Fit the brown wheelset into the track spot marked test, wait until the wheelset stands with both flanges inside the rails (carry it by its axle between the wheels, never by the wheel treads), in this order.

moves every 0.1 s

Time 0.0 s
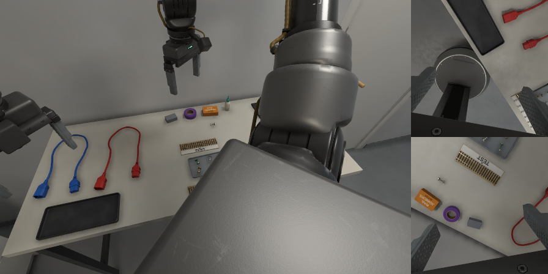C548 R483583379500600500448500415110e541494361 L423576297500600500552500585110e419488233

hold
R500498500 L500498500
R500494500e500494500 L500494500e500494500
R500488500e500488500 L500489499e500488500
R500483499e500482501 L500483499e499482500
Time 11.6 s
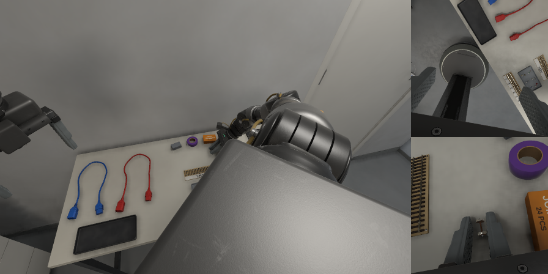C548 R505696399431571484477500597019e561597364 L423576297500600500552500585110e419488233

R500499499500500500497
hold
R500500500500500500497
R500500500
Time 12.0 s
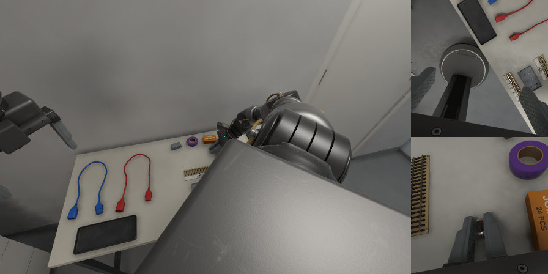C548 R505696399431570484477500597013e561597364 L423576297500600500552500585110e419488233

R500500500500500500497
hold
R500500500500500500497
hold
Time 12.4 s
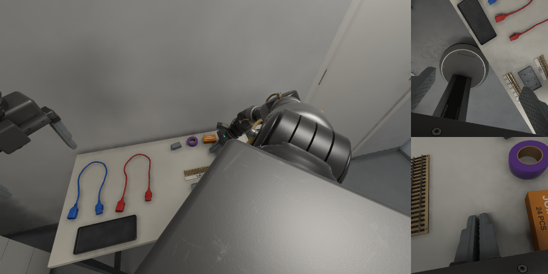C548 R505696399431570484477500597003e561597364 L423576297500600500552500585110e419488233

R500500499500500500497
hold
hold
hold
R500497500
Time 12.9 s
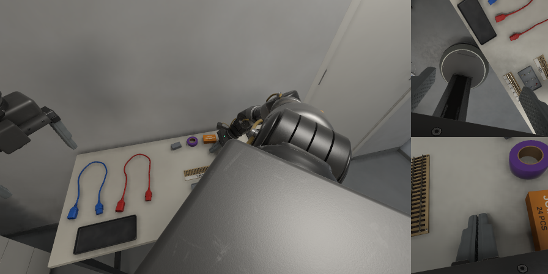C548 R505696399431570484477500597001e561597364 L423576297500600500552500585110e419488233

R500495500
R499493499500502500500
R498491497500504500500
R498489494500508499500
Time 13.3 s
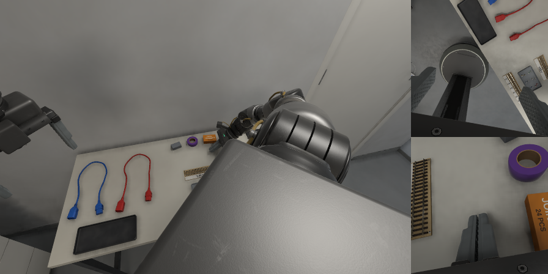C548 R505693399431571485480501598001e565595364 L423576297500600500552500585110e419488233

R496488492500513499500
R494488490500517499500
R493487489500520500500
R492488487500523500500
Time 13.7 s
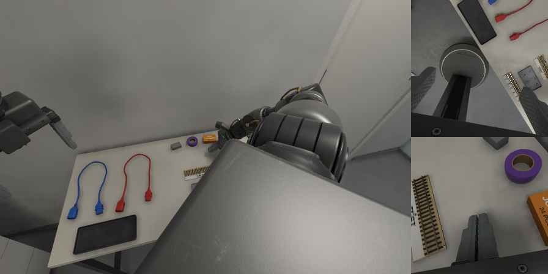C548 R502689395430572500501501600001e575589361 L423576297500600500552500585110e419488233

R491491485499525499500
R491493485499527499500e516499489
R492495485500527499500
R493499484500527499500
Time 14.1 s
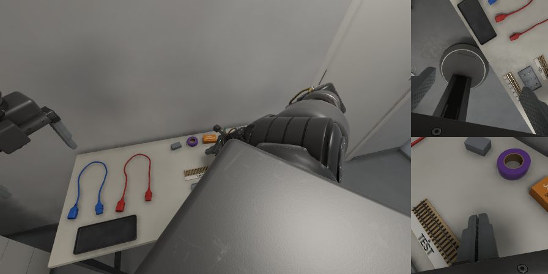C548 R499686389436573524536501593001e582587357 L423576297500600500552500585110e419488233

R492500484500528499500
R492502484499528499500
R492503484499527499500
R492504485500526499500
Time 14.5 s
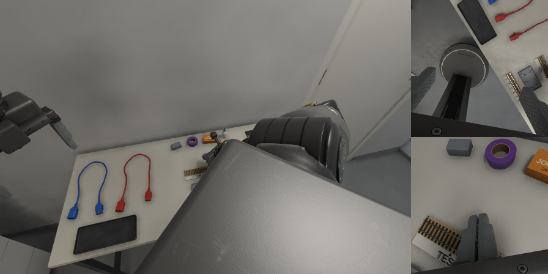C548 R496686383450574545568502573001e584597349 L423576297500600500552500585110e419488233

R493505484500526499500
R494505485500525499500
R494505487500523499500
R494504489500519499500
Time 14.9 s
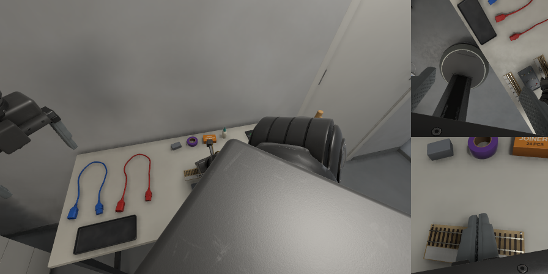C548 R494688378466575558587501549001e580614337 L423576297500600500552500585110e419488233

R495504490499516499500
R497503492500513499500
R498503494500510499500
R498502496500507499500
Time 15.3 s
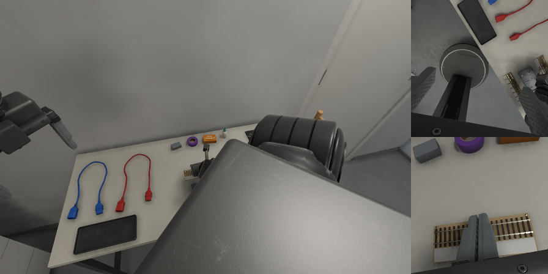C548 R492689374481575563596501528001e573624331 L423576297500600500552500585110e419488233

R499501498
R500500499500502500500
hold
hold
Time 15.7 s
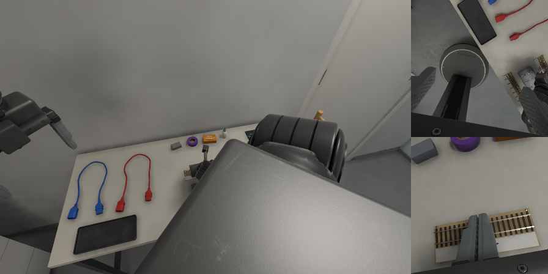C548 R492690373484576563597500525001e570625331 L423576297500600500552500585110e419488233

hold
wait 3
R499503499
R498506499500501500500
R498508499
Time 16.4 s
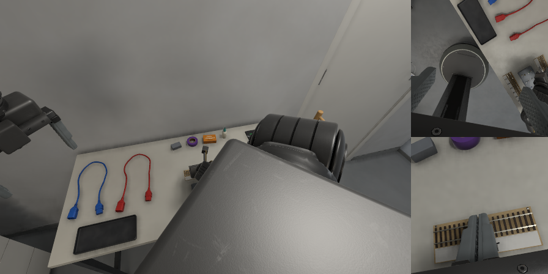C548 R491691373484576563597500524001e570626330 L423576297500600500552500585110e419488233

R498507499
R499506499
R499504499
R500503500
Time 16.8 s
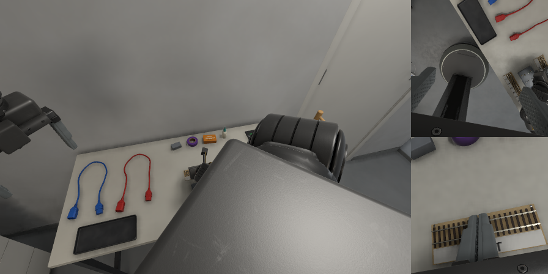C548 R491694373484576563597500524001e569627329 L423576297500600500552500585110e419488233

R500502500
hold
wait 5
R500501500
hold
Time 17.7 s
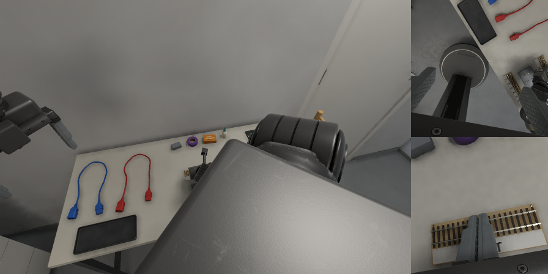C548 R491694373484576563597500524001e568627329 L423576297500600500552500585110e419488233

hold
hold
hold
hold
R500500500502500500500
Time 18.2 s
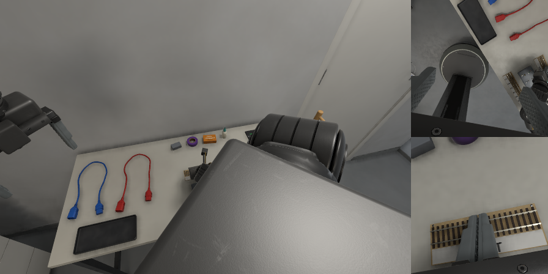C548 R491694373484576564597500524001e568627329 L423576297500600500552500585110e419488233

R500500500504500501500
R500500500505500501500
R500499500505500501500
hold
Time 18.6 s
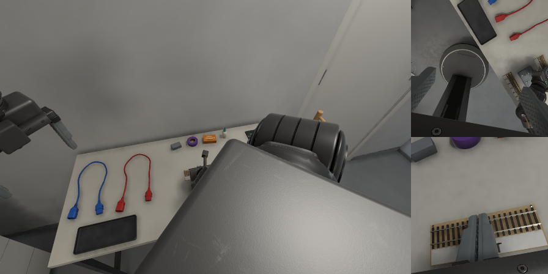C548 R491694373483571568597500524001e567629328 L423576297500600500552500585110e419488233

hold
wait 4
R500500500500500500539
hold
hold
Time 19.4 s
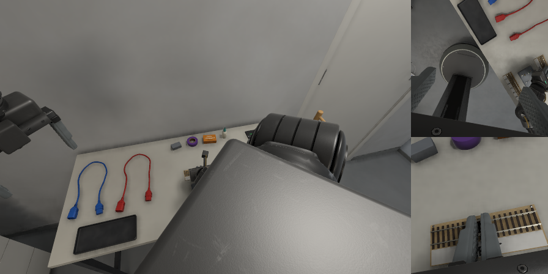C548 R491694373483571568597500524013e567629328 L423576297500600500552500585110e419488233

hold
hold
hold
R500499500
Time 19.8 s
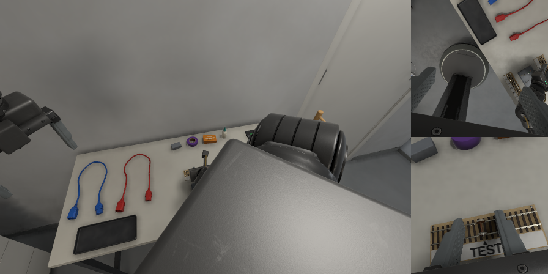C548 R491694373483571568597500524040e567629328 L423576297500600500552500585110e419488233

R500497500
R500491499
R500483498
R501474497
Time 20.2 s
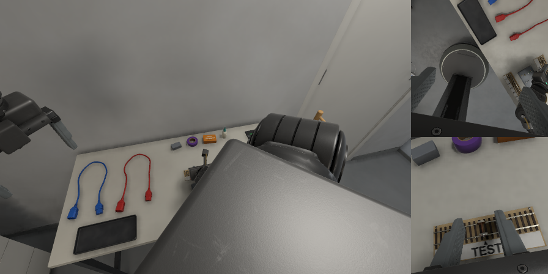C548 R491691373483571568597500524040e567628329 L423576297500600500552500585110e419488233

R501467495
R501466493e494507493
R501470492e491515480
R502479492e492515478
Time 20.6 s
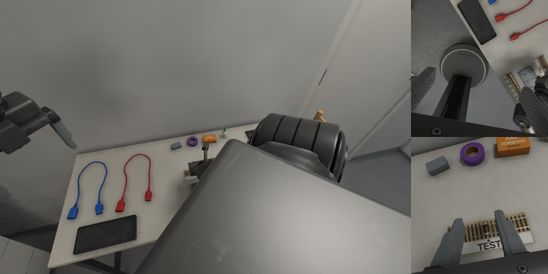C548 R491678370483571568597500524040e566630327 L423576297500600500552500585110e419488233

R502487495e495508490
R502494498e498503498
R501498501501500501500
hold
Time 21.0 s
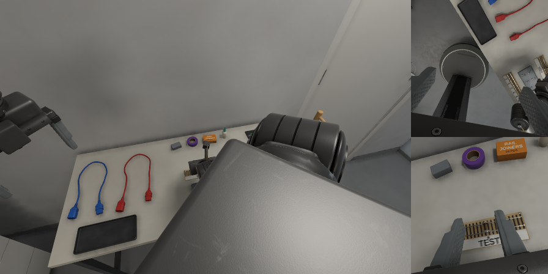C548 R492674369483571568597501524040e565631325 L423576297500600500552500585110e419488233

hold
R500500499
hold
hold
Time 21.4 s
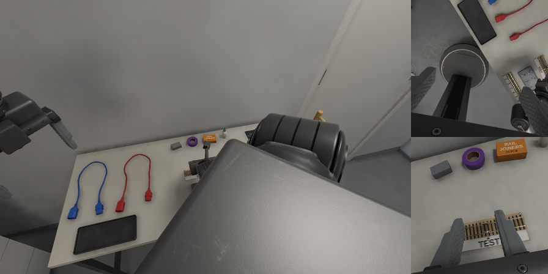C548 R492674369482570569597501524040e565631325 L423576297500600500552500585110e419488233

hold
hold
hold
hold
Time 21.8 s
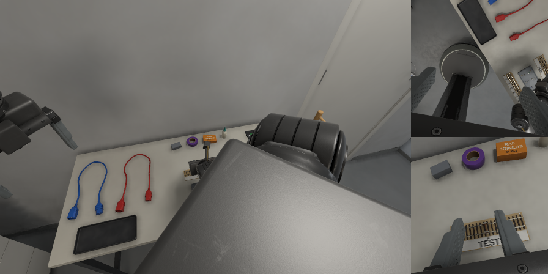C548 R492675369482571569597501524040e565631325 L423576297500600500552500585110e419488233

hold
hold
hold
hold
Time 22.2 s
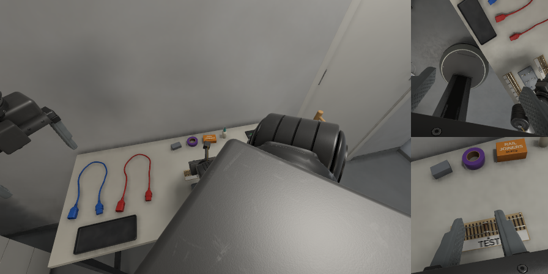C548 R492674369482571569597501524040e565631325 L423576297500600500552500585110e419488233

hold
hold
hold
hold
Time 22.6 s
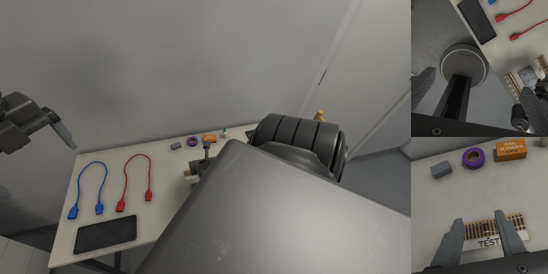C548 R492674369482571569597501524040e565631325 L423576297500600500552500585110e419488233

hold
hold
hold
hold
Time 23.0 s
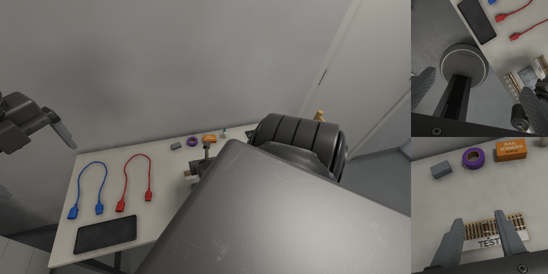C548 R492674369482571569597501524040e565631325 L423576297500600500552500585110e419488233

hold
hold
hold
hold
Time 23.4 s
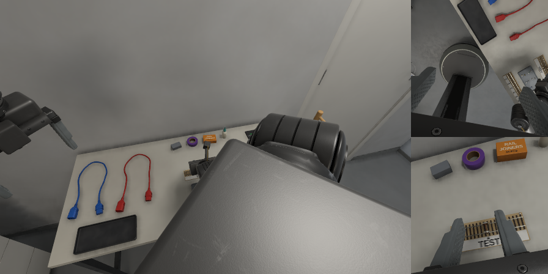C548 R492674369482571569597501524040e565631325 L423576297500600500552500585110e419488233

hold
hold
hold
hold
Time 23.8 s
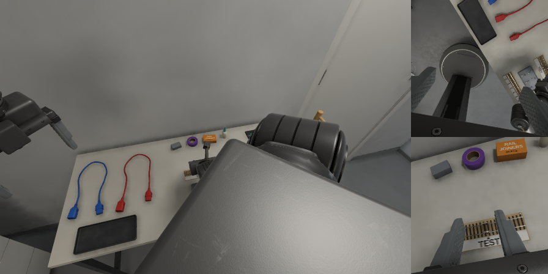C548 R492674369482571569597501524040e565631325 L423576297500600500552500585110e419488233

done
